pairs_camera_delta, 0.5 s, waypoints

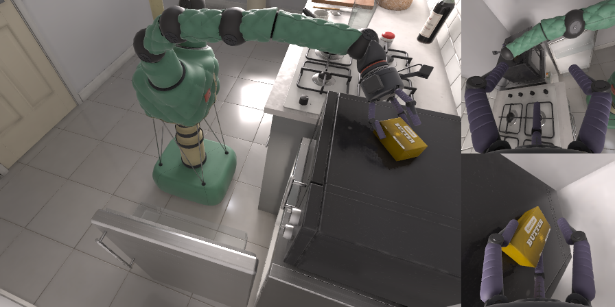R 409 -59 609, 26 93 -24, 10 -28 -96, 74. L 198 -622 788, -10 97 -24, -99 -8 7, 102. Camera 1613, -1 -62 -79

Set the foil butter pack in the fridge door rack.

R: position x=-4 y=-36 z=-28 grip=-39 | L: position x=+0 y=+0 z=+0 rotation rx=+0.0 ry=+0.1 rz=+0.0
